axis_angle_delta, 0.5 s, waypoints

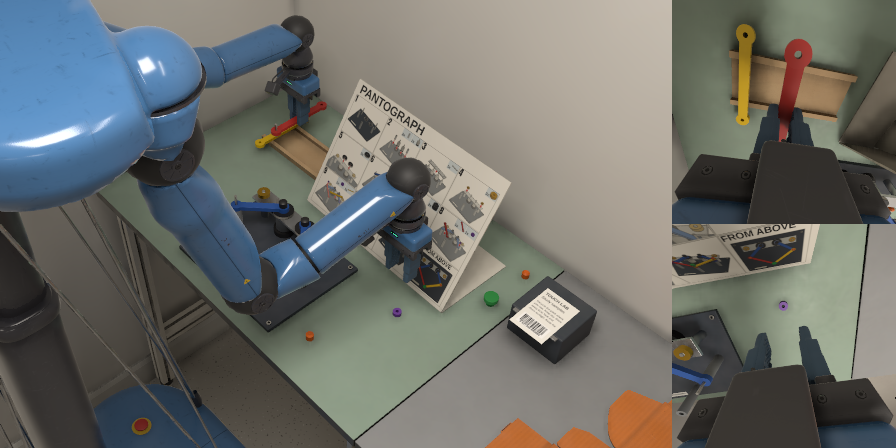R 486 -295 919, 0 0 -100, -1 -100 0, 36. L 667 210 882, 0 0 -100, 0 -100 0, 15. Base. Camera -340 -1011 2146, 47 51 -72, 74 -67 0

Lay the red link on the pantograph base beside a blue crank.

right position: 0.1 0.0 3.1; rotation: -0.98 -0.08 -0.17 0.1
left position: 0.0 0.0 3.2; gripper: 0.0
base: 0.0 0.0 0.0
